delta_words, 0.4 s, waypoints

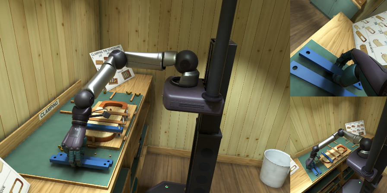R -228 592 694, 0 100 1, -15 1 -99, 21, tips 15 29 124, 24 64 125, 6 65 125, -10 43 56, -22 42 51. Base. Camera 647, 2 41 91, 100 -5 0

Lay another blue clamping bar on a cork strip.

R right 13 up 45 away 84 tipaway 0 close 15t502517495i499492498m500492497r500501500l500500500
